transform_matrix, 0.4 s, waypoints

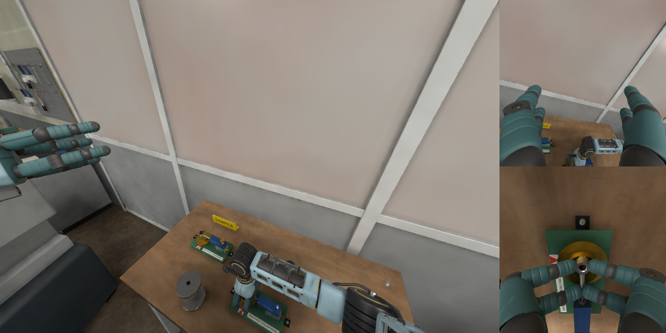R 427 -16 33, -2 -5 -100, 88 -48 0, 11, tips 19 -14 108, 19 13 108, -19 7 107, -19 -8 107. L 428 259 620, 74 -67 -7, -59 -70 41, 112, tips 19 66 131, 19 -66 131, -19 -66 131, -19 66 131. Base. Camera 144 -3 736, 86 -5 -50, -6 -100 0
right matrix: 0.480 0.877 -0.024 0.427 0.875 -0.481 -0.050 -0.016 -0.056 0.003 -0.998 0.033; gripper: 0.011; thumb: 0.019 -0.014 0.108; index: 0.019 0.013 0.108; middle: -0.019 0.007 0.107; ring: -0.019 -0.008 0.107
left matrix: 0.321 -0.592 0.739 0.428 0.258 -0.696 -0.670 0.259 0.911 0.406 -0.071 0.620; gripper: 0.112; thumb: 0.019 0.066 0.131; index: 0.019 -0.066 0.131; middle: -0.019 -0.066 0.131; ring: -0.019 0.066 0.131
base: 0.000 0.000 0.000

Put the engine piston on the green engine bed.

right matrix: 0.480 0.877 -0.024 0.427 0.875 -0.481 -0.051 -0.017 -0.056 0.004 -0.998 0.034; thumb: 0.019 -0.015 0.108; index: 0.019 0.014 0.108; middle: -0.019 0.008 0.107; ring: -0.019 -0.009 0.107
left matrix: 0.320 -0.592 0.739 0.428 0.256 -0.697 -0.670 0.258 0.912 0.404 -0.071 0.620
